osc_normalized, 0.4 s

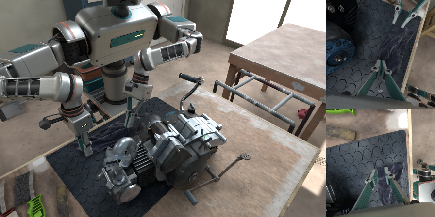R 551 -466 43, 1 0 -100, -100 -3 -1, 25. L 554 -275 46, 10 -45 -89, -98 -22 0, 1. Camera 1092 -624 654, -54 55 -64, 69 72 3

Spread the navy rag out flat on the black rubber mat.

[-0.027, -0.008, -0.066, -0.012, 0.008, 0.000, 0.64, 0.000, 0.000, 0.000, 0.000, 0.000, 0.000, 1.00]
